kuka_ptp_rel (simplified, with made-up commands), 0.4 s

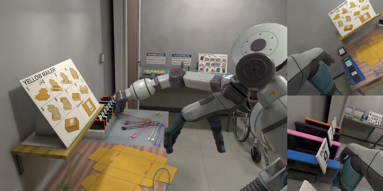R joints 115 46 -115 52 -116 70 -52, 894 -668 25, 27 -5 -96, -23 -97 -2, 1, tips 20 48 132, 25 84 141, 9 56 78. L joints 25 83 51 130 92 -101 35, 459 449 478, 0 0 -100, -100 0 0, 119, tips 21 14 152, 30 -130 154, 6 -130 154. Torso joints 420. Base. Camera 568 997 825, 7 -94 -35, -100 -8 2

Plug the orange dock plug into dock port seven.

R: PTP_REL {A1 0.26, A2 1.22, A3 -0.13, A4 1.50, A5 -0.45, A6 0.02, A7 0.37}
R: GRIP(6.7)
R: SET_thumb({thumb_x 1.9, thumb_y -7.3, thumb_z 1.0})
R: SET_index({index_x 0.6, index_y -0.2, index_z -4.3})
R: SET_middle({middle_x 0.0, middle_y -1.0, middle_z 7.1})
L: PTP_REL {A1 -0.06, A2 0.08, A3 -0.09, A4 -0.07, A5 -0.04, A6 0.12, A7 -0.01}
SET_base({forward -0.2, left 0.1, turn_left -0.05})
